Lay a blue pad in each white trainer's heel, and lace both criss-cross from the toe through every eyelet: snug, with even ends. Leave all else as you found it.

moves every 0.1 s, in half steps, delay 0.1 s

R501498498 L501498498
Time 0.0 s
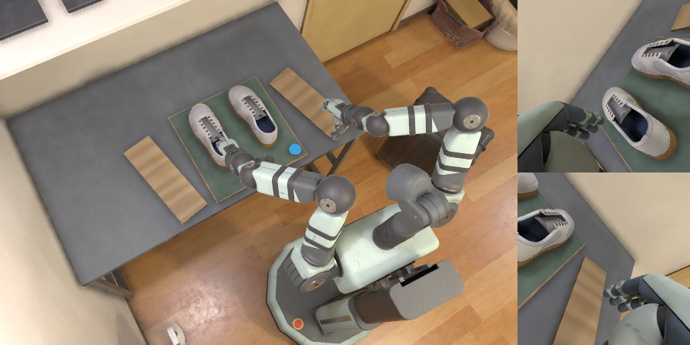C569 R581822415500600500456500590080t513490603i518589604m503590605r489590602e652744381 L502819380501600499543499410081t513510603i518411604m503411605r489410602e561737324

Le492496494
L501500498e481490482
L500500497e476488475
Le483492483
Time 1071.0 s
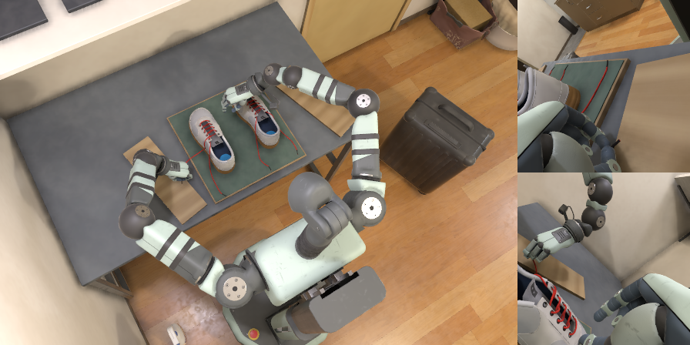C569 R498829426471595489408469477009t512524605i513555605m506537562r492533555e596778405 L458866378499600500401499486000t515464591i515454592m505463554r492466549e442782318

R503498497497502500500 L502490501499496494500
R504496498496504502500 L501482506499492492500r500499499
R507492498491506505500 L498468512497484485500
R511488496486508507500 L497454516495478478500r500499499
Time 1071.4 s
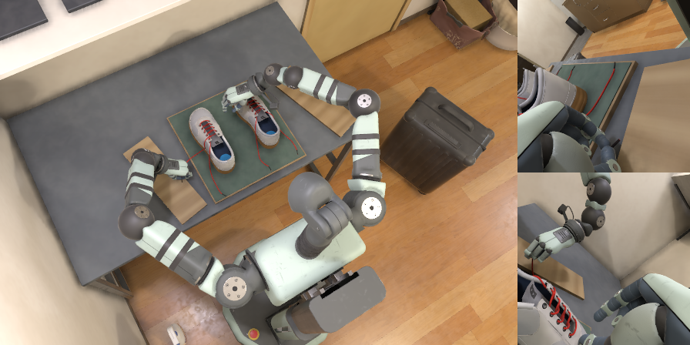C569 R499829426470594487408467479009t512524605i513555605m506537562r492533555e597778405 L458863379504600499402504482000t515464591i515454592m505463553r492465548e442782318

R512486495482512509500 L498450519495474475500
R514486496480514512500 L499450520495472472500
R514486496479514513500 L498454519496472471500
R514486496480514512500 L496458517496472471500
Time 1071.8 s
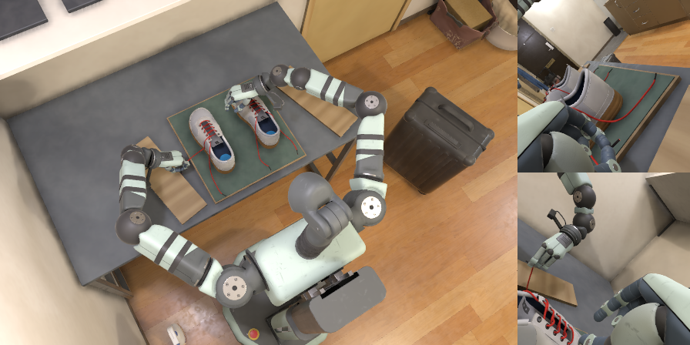C569 R501826425461590478409459492009t512524605i513555605m506537562r492533555e603781406 L458853383523597498409521464000t515464591i515454592m505462553r492464547e440785315

R514484496480514512500 L499462514495472472500
R515484494480514512500 L500464513495472472500
R515484494479516513500 L499464514495472472500e487536487
R515486494479516513500 L497466513495472472500e489538485
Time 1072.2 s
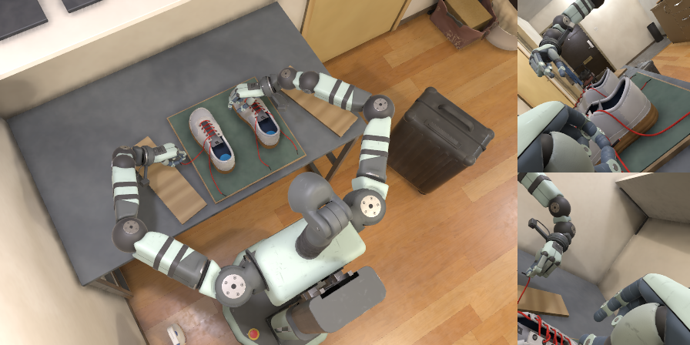C569 R503823424451582470413451508009t512524605i513555605m506537562r492533555e610786406 L458845387543590500424536446000t515464591i515454592m505462553r492464547e437790311

R514486496478514511500 L498468512496472471500
R512486495478514511500 L500468510496472471500
R514486493480514512500 L502468510495472472500
R514486493480514512500 L504468511495474472500
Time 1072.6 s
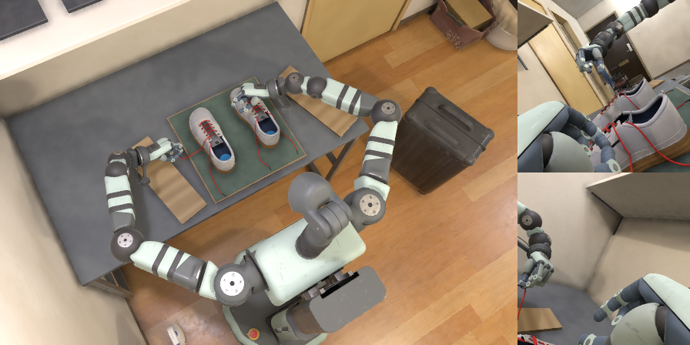C569 R505820423441572463419447525009t512524605i513555605m506537562r492533555e617790404 L458838390560580507445547431000t515464591i515454592m505462553r492464547e434797305

R512486495480514512500 L507468514496474473500
R509486495479516513500 L507468514495472472500
R508486494479516513500 L507466514496470471500
R506484492480514512500 L510464513496472471500
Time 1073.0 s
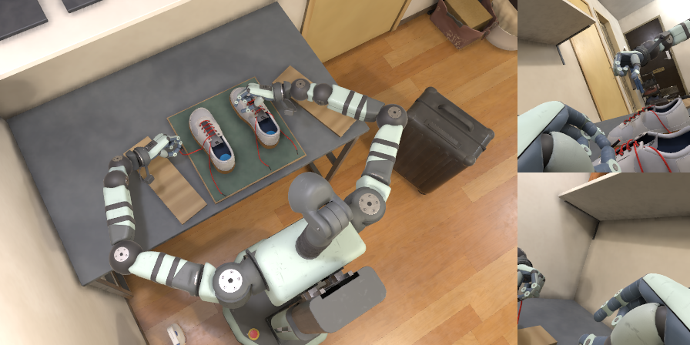C569 R507816422431561460428445541009t512524605i513555605m506537562r492533555e622794403 L459831393572567516469552421000t515464591i515454592m505462553r492464547e432804299

R506484492480514512500e514520496 L513464513496472471500
R504486493478514511500e511524493 L514464514495472472500
R504486493480514512500e512520495 L515464513496472473500
R502484491480514512500 L517460514497472472500e504530483
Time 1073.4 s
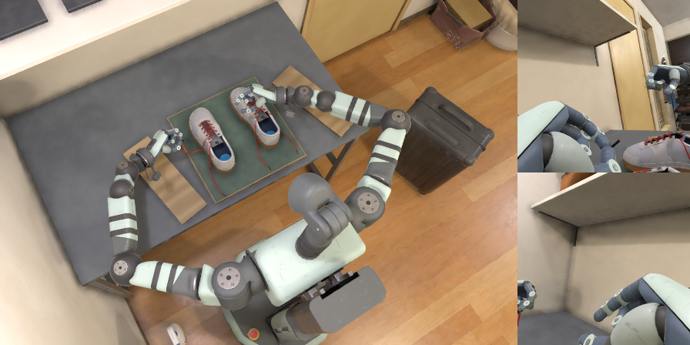C569 R508813421422549460437447557009t512524605i513555605m506537562r492533555e626798401 L462823397580552529496552415000t515464591i515454592m505462553r492464547e432812292

R500486490479514513500 L520462514496472471500e506532484
R498486490479516513500 L520462514495472472500e505526491
R496484492480516512500 L520462514495472472500
R495484491480514512500 L521462515495472472500e503510497
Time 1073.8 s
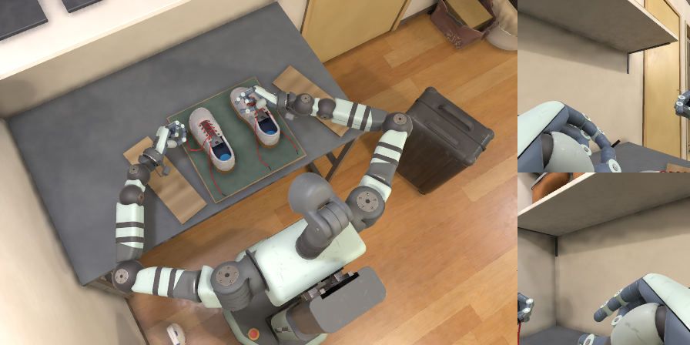C569 R507810420414535462449451571009t512524605i513555605m506537562r492533555e628801400 L466815400582538543523547415000t515464591i515454592m505462553r492464547e433817288

R493484489478514511500 L523460516496472471500e500498500
R492486488478514511500 L523460516496472473500e501500506
R489484488480514512500 L526458516496472473500
R489486488480514512500 L526460516495474472500
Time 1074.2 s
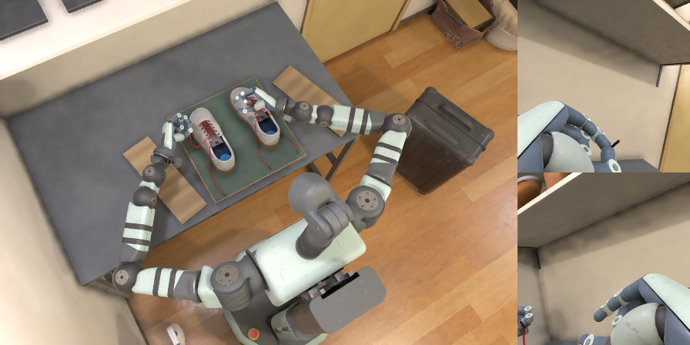C569 R506807418409524466459458581009t512524605i513555605m506537562r492533555e628802400 L469807404579525556545538419000t515464591i515454592m505462553r492464547e433818287

R486482489479516513500 L526458516496472471500
R485484487480516512500 L526458516496472473500
R483484486480514512500 L526458516496472473500e504490539
R482484488480514512500 L526458516495472472500e503484544
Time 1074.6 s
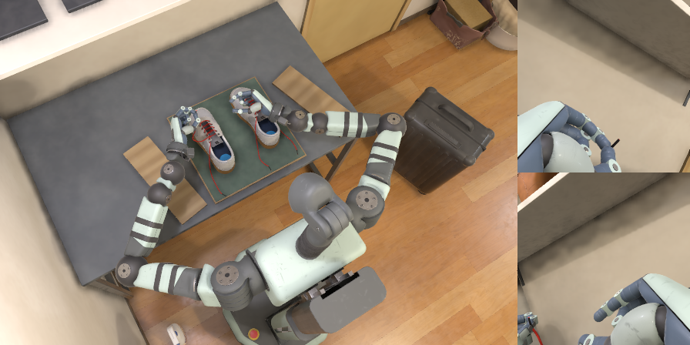C569 R502803416404510475473469591009t512524605i513555605m506537562r492533555e625804401 L475798408569510571568521430000t515464591i515454592m505462553r492464547e434819292

R480484486480514512500 L526458516495472472500
R480484486480516512500 L524458515495474475500
R482482488479516513500 L522454511497480482500
R482482488480514512500 L519454505497486487500
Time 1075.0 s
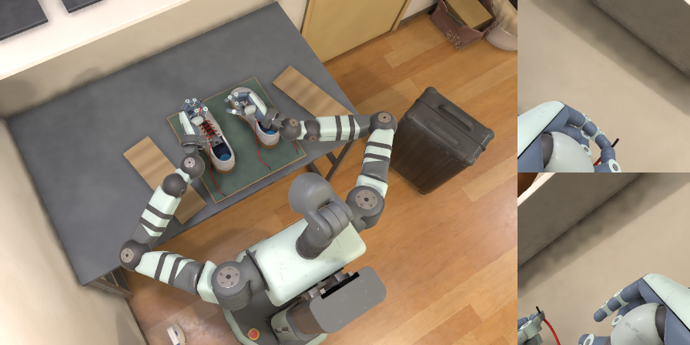C569 R498799414401498484485482597009t512524605i513555605m506537562r492533555e619807403 L480789412556501583583504444000t515464591i515454592m505462553r492464547e436816303

R479482485480514512500 L512458502
R476482485480514512500 L507466498
R472484487482512509500 L503482497500500500500e498484506
R469486490486510507500 Le497490500
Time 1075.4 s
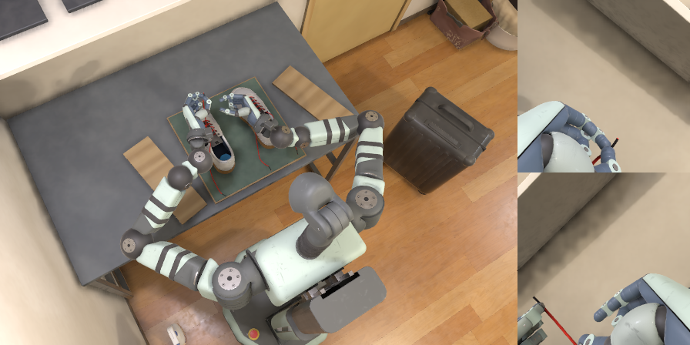C569 R493796413401488495496496600009t512524605i513555605m506537562r492533555e610809406 L482781413553500585585500447000t515464591i515454592m505462553r492464547e437811310

R472490493 L501506498
R478494495 L501514498e498500493
Le499496494
R498498499 L503502497
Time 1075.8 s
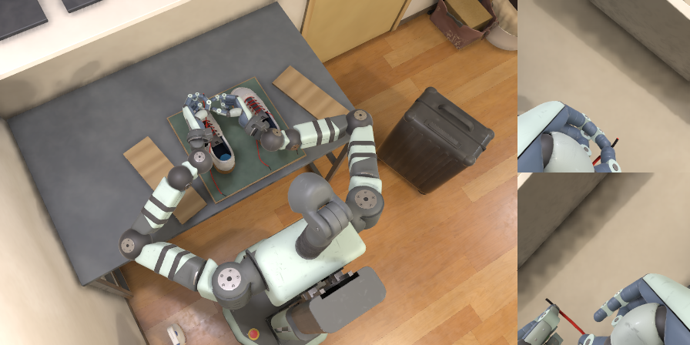C569 R488794412401486499499500600009t512524605i513555605m506537562r492533555e601810407 L482783413553500585585500447000t515464591i515454592m505462553r492464547e437809309

hold
hold
hold
hold
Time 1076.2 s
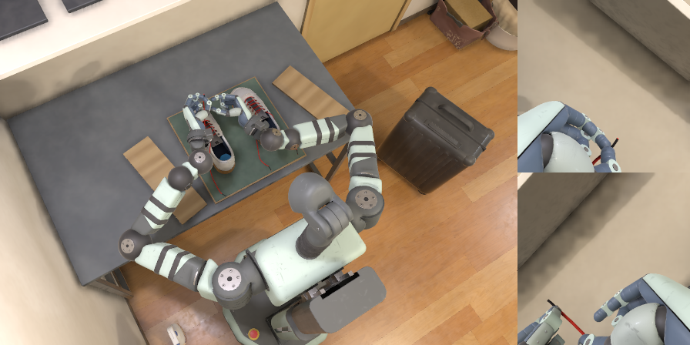C569 R488794412401486499499500600009t512524605i513555605m506537562r492533555e601810407 L482783413553500585585500447000t515464591i515454592m505462553r492464547e436809309

hold
hold
hold
hold
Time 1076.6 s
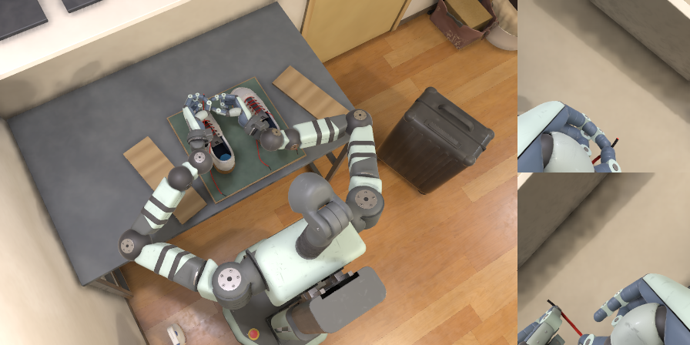C569 R488794412401486499499500600009t512524605i513555605m506537562r492533555e601810407 L482783413553500585585500447000t515464591i515454592m505462553r492464547e436809309

hold
hold
hold
hold
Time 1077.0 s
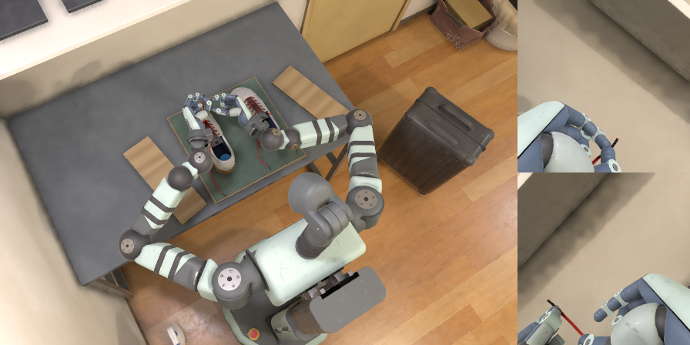C569 R488794412401486499499500600009t512524605i513555605m506537562r492533555e601810407 L482783413553500585585500447000t515464591i515454592m505462553r492464547e436809309

hold
hold
hold
R494500498
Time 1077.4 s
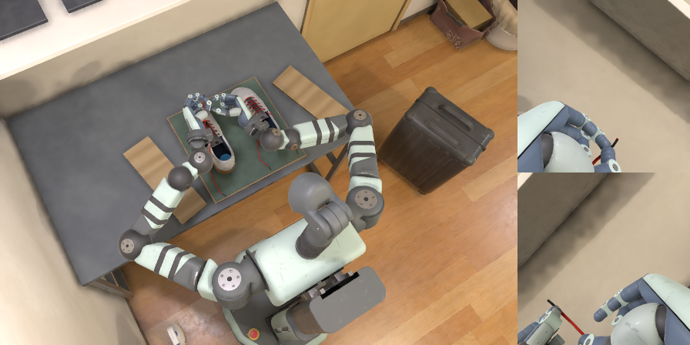C569 R488794412401486499499500600009t512524605i513555605m506537562r492533555e601810407 L482783413553500585585500447000t515464591i515454592m505462553r492464547e436809309

R483500499
R470500499
R463500498
R466498498
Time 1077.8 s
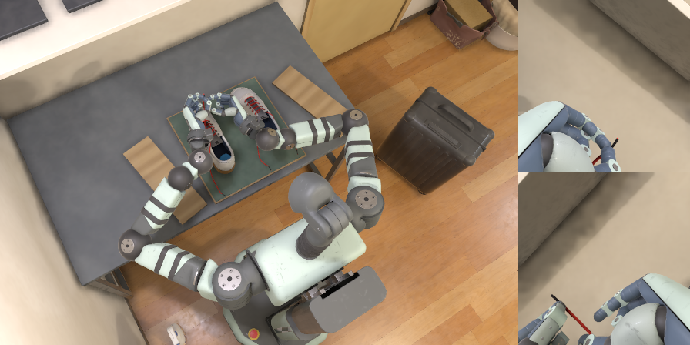C569 R483794412401486499499500600009t512524605i513555605m506537562r492533555e597810407 L482783413553500585585500447000t515464591i515454592m505462553r492464547e436809309

R477496497
R490496497
hold
hold
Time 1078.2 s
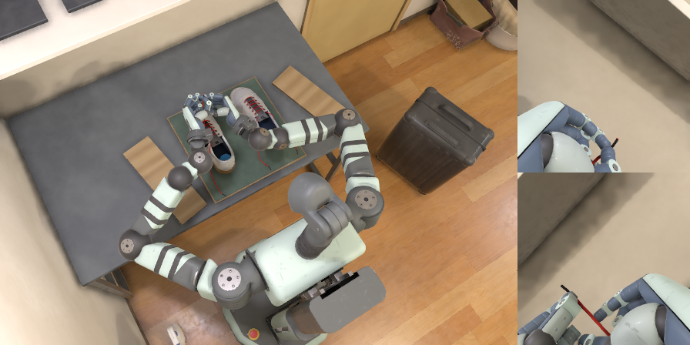C569 R479794412401486499499500600009t512524605i513555605m506537562r492533555e592810407 L482783413553500585585500447000t515464591i515454592m505462553r492464547e436809309

R503498500
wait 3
Rt500503500i500498500
Rt500506500i500495500
Rt500506500i501495500
Rt500506500i501494500
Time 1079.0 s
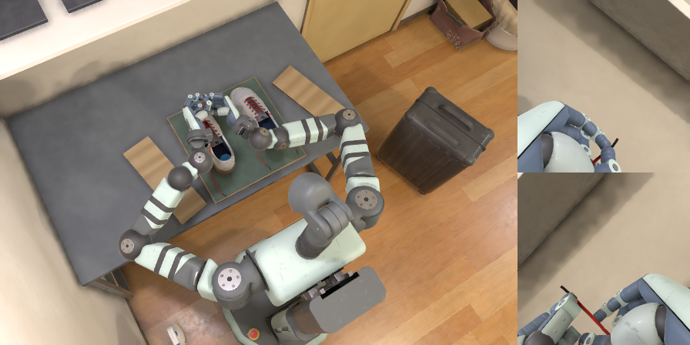C569 R479794412401486499499500600006t512526605i513553606m506537562r492533555e592810407 L482783413553500585585500447000t515464591i515454592m505462553r492464547e436809309

Rt500505500i501494500
Rt500505500i500495500
Rt500506500i500494500
Rt501505498i501495498
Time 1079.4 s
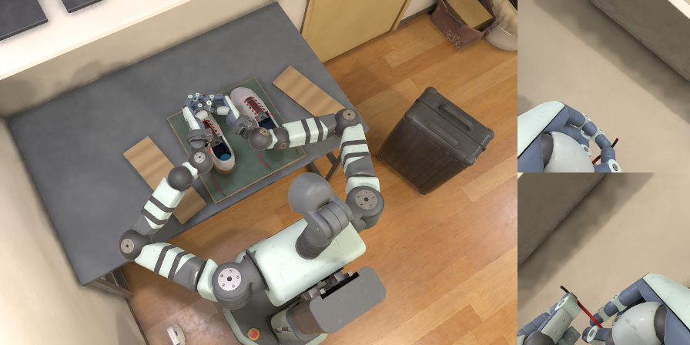C569 R479794412401486499499500600000t513532605i514547606m505537562r492533555e592810407 L482783413553500585585500447000t515464591i515454592m505462553r492464547e436809309

Rt500507497i501492497m500500497r500500498
Rt500508497i501492497
Rr500500497
Rt501510498m500500497
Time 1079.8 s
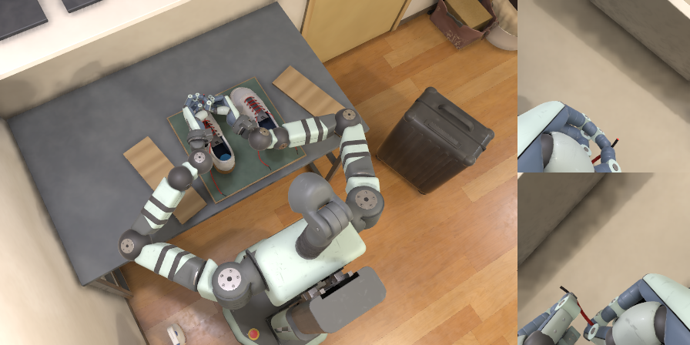C569 R479794412401486499499500600000t512534605i514541605m506537560r492533554e592810407 L482783413553500585585500447000t515464591i515454592m505462553r492464547e436809309

Rr500500498
Rt501511498i501494498m500500497r500500498
hold
Rt501512497r500501498
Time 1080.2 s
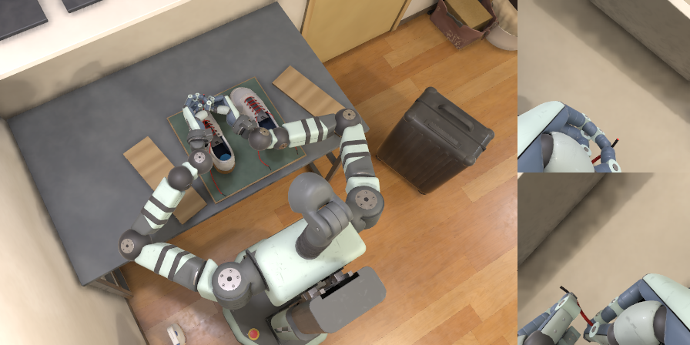C569 R479794412401486499499500600000t512534606i514541605m506537556r492534551e592810407 L482783413553500585585500447000t515464591i515454592m505462553r492464547e436809309

Ri502492497
hold
Ri501492497 Lt501494498i501504500
Rr500501500 Lt500506508i498492510m500500502r500500501
Lt500523514i497472514m500500505r500501503
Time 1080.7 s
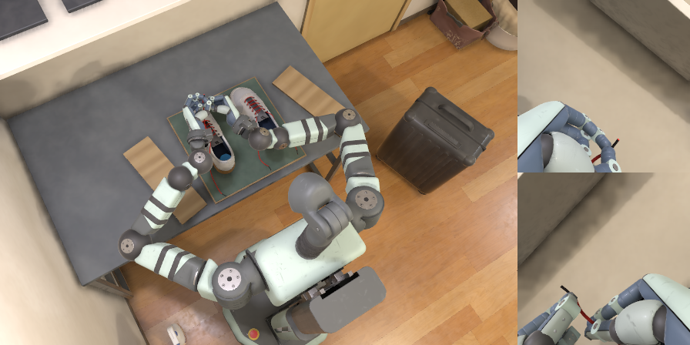C569 R479794412401486499499500600000t511536605i515543605m506537556r492535550e592810407 L482783413553500585585500447000t515464592i516454593m505462553r492464547e436809309

Lt497542512i497461510m500501507r500502506
Lt497537505m500501507r500502507
Lt499525499
Lt500513497i500493498m500500503r500500503
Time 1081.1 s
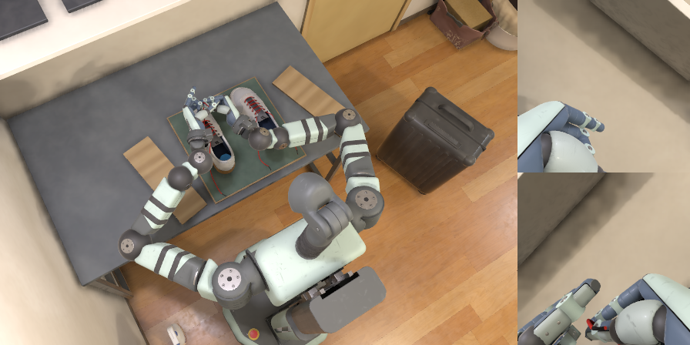C569 R479794412401486499499500600000t511536605i514543605m506537556r492535550e592810407 L482783413553500585585500447049t512501605i512416605m505464561r492466553e436809309

hold
Lr500500501
hold
hold
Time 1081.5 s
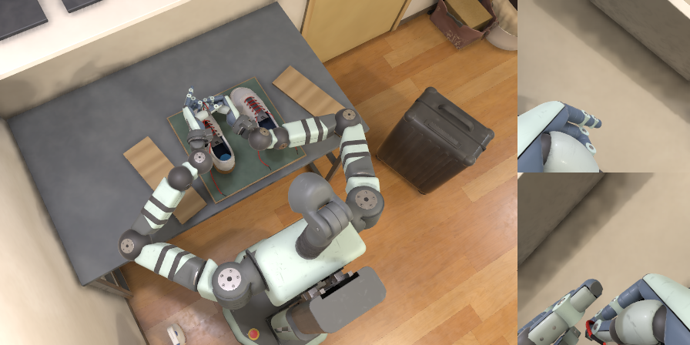C569 R479794412401486499499500600000t511536605i514543605m506537556r492535550e592810407 L482783413553500585585500447060t513510603i512411604m505464563r492466555e436809309

hold
hold
hold
hold
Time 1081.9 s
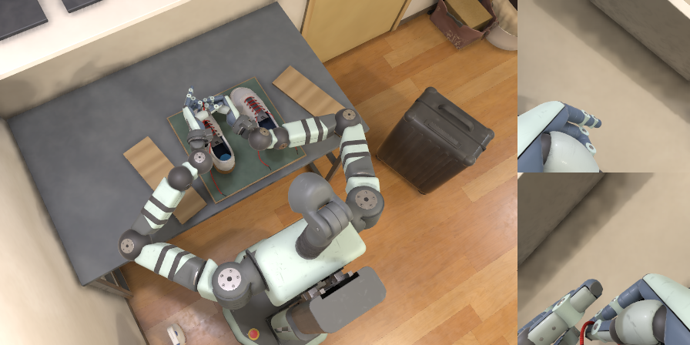C569 R479794412401486499499500600000t511536605i514543605m506537556r492535550e592810407 L482783413553500585585500447061t513511603i512411604m505464563r492466555e436809309

R506502505503500497500 L494498485t500494501i500501500
R510504516504498493500 L483500470t500491501i500504501
R520508532509496486500 L472506459501506508500t500488501i500507501
R527512546511494480500e554488501 L466514456500514518500t500489500i500509501
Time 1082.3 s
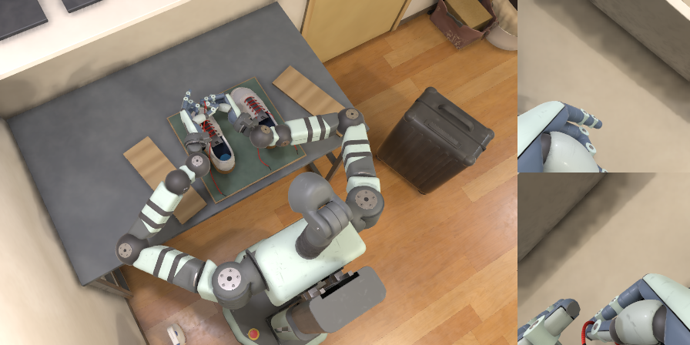C569 R480795414401489498498498600000t511536605i514543605m506537556r492535550e594809407 L480784410553500585585500447053t513504604i512414604m505464563r492466555e435809306

R532516558513492475500 L466522466501520527500t500489500i500511501
R534518562513492472500 L470526480500522531500t500489500i500511500
R535518558516492472500 L473530488500524531500t500489500i500511500
R531520547516492472500 L475528490500524531500t500488500i500511500
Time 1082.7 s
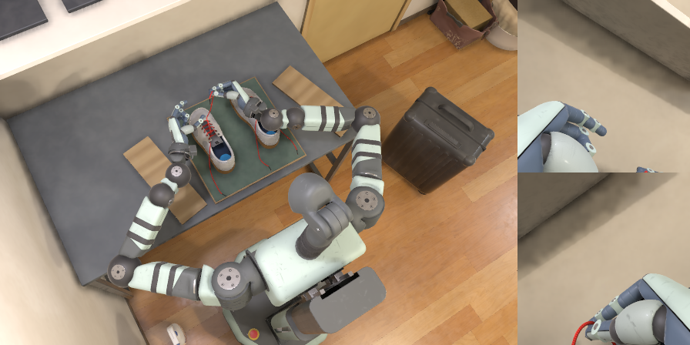C569 R485798425400505493493491599000t511536605i514543605m506537556r492535550e605805407 L473788404562509578577514438035t513492604i512425605m505464563r492466555e431809291

R526522537516492472500 L473528488502524533500t500489500i500511500
R521522528514492470500 L475528487500524534500t500492500i500511500e500502482
R519524521514492470500 L476528488500524534500t500499500i500506500
R517522517516490472500 L478526489500524531500t501498499i501505499m500500499r500500499
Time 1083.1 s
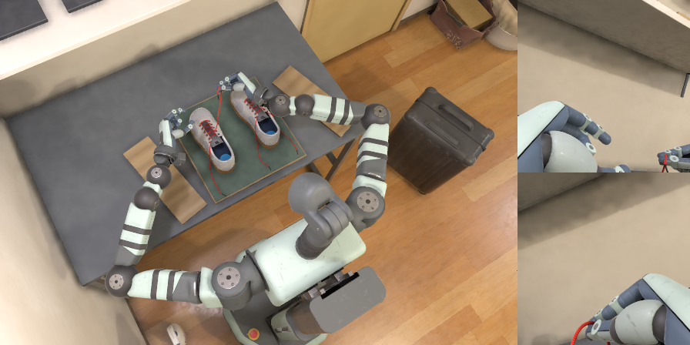C569 R491804434405529489483482597000t511536605i514543605m506537556r492535550e611799406 L467795401571527566557533425015t513479604i512440605m505464563r492466556e430809284

R515524513516490472500 L479528491500524531500t500501500i500501500m499500500r499500500
R514524511516492472500 L481528492500524534500t500497500i500504500r500500501
R512524507516492472500 L484528494500524534500r500500501
R510524503514492473500 L487526494500522531500r501500500
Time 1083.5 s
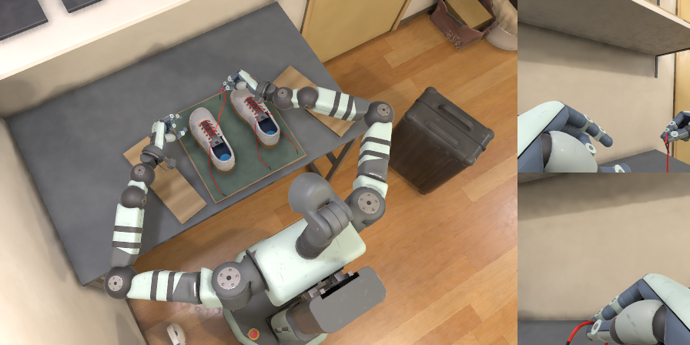C569 R495810437414549487472476593000t511536605i514543605m506537556r492535550e613795406 L463802399572543554535545418012t513478604i513443605m505464562r491466556e430807283

R510524500516492472500e487490503 L490528497500524531500t499500500i500501500m501500500
R508526499516492472500 L493528499502524533500t500499500i500501500
R508526499516492472500 L496528502500524534500t500495499i500506499m500500499r500500499
R508524496514492473500 L497528503500522534500t501500500i500501500m500499500r499500500
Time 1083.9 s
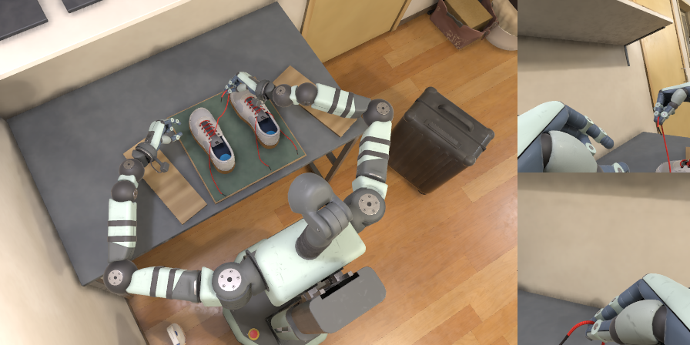C569 R497817437426567489462472588000t511536605i514543605m506537556r492535550e611792406 L460809399569559543509551415009t513477604i513445605m506464562r492466556e430805286

R508524494514492473500 L501528506499522533500t500496499i500504499r499500499
R506524492516492472500 L505528507499524533500t500501501i500497501m500500501r500500501
R505524488516490472500 L508528509500524534500
R501526483516490472500 L511530512500524534500
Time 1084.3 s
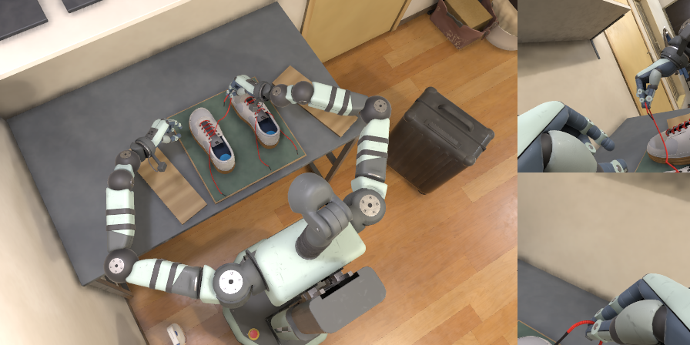C569 R498823436442581493451472582000t511536605i514543605m506537556r492535550e608788406 L460815400559574532483551415006t513474604i513447605m505463562r492466555e431801293

R499526476516492472500 L514530514502524533500t500501500i500499500
R496524471516492472500 L516530516502524533500
R492522460513492472500 L516530516500522534500
R488522449514492473500 L517530514500522534500
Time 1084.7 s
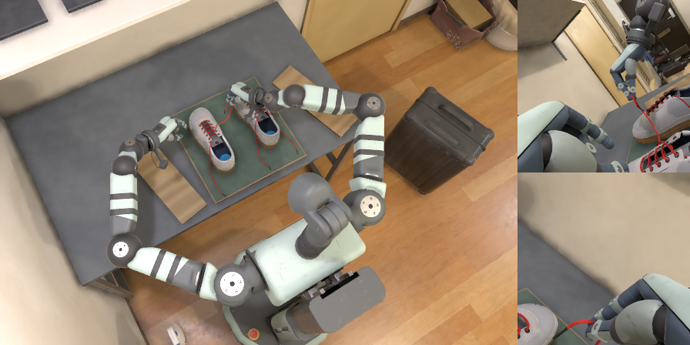C569 R498828432460592499440474576000t511536605i514543605m506537556r492535550e602784406 L462822403545586525458545421008t513476605i513446606m505463563r492466556e433795302

R486520444513494475500e444486498 L515528513500522531500
R486516447513494477500e444484495 L515526513499522530500
R488512459510494482500e453486495 L512520510501516524500
R495508475506496489500 L509514505500510516500
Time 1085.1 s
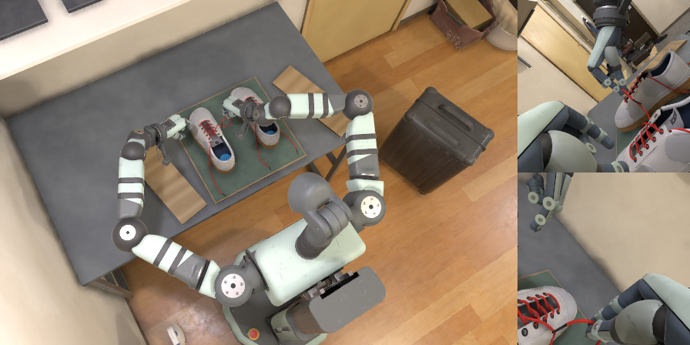C569 R495833421476597506433479571000t511536605i514543605m506537556r492535550e592780406 L465828406528594520437533430009t513476604i513446606m505463563r492466556e437789311

R499502486 L504506501
R501500493501500498500 L504500501500502503500
hold
hold
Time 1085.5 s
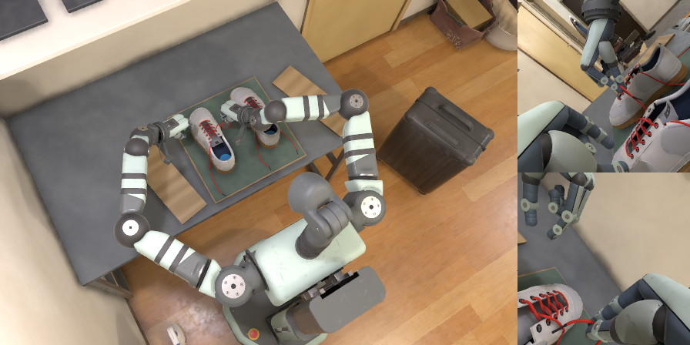C569 R495834419480598508431480570000t511536605i514543605m506537556r492535550e588778405 L465830407524595519434531432009t513476604i513446606m505463563r492466556e438788313

hold
hold
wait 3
R503498497497504503500
R503500497495510503500
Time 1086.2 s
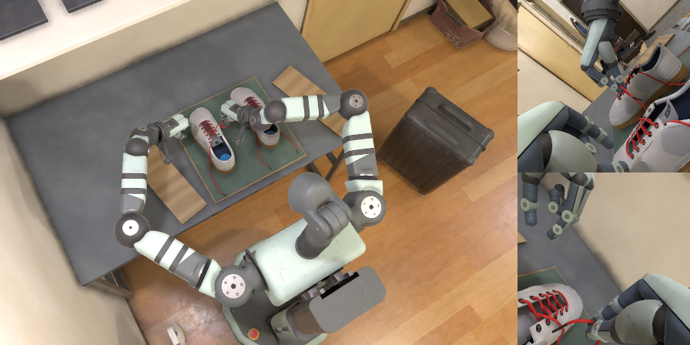C569 R495834419479598508431480570000t511536605i514543605m506537556r492535550e588778405 L465830407524595519434531432009t513476604i513446606m505463563r492466556e438788313

R505502497491518508500
R505502494487524513500
R507502495484528516500
R507504495484530516500
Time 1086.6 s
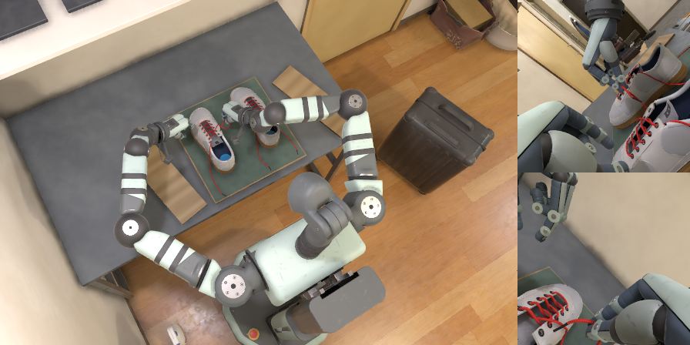C569 R495834418474596504443481580000t511536605i514543605m506537556r492535550e588779405 L465830407524595519434531432009t513476604i513446606m505463563r492466556e438788313

R507506495486528514500
R505508494487524513500
R504510495491514508500
R504510495495508503500
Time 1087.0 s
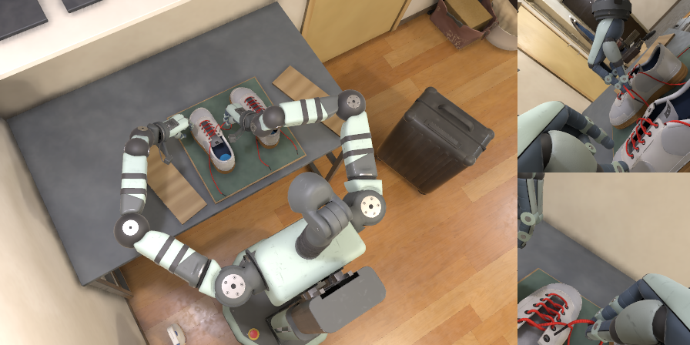C569 R496836418464593500461485591000t511536605i514543605m506537556r492535550e587780405 L465830407524595519434531432009t513476604i513446606m505463563r492466556e438788313

R504508498
hold
R501500498
hold
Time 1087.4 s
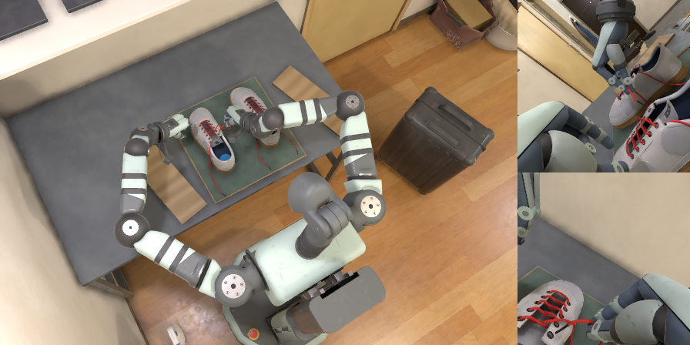C569 R496837417464593499463487592000t511536605i514543605m506537556r492535550e586781406 L465830407524595519434531432009t513476604i513446606m505463563r492466556e438788313

hold
R500500497
R499502494
R498504496
R497502497
R498502499
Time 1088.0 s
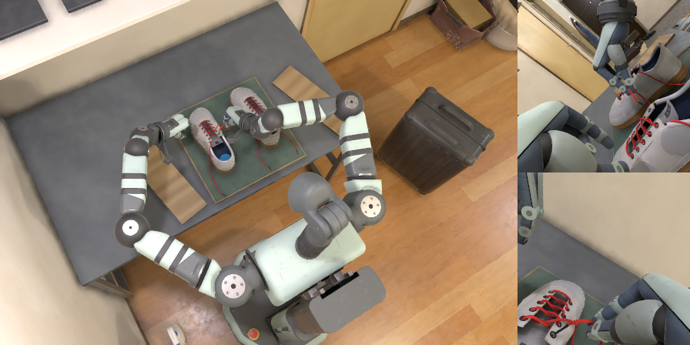C569 R495838417464593499463487592000t511536605i514543605m506537556r492535550e585781406 L465830407524595519434531432009t513476604i513446606m505463563r492466556e438788313

hold
R503502497
R501502496
R501504496
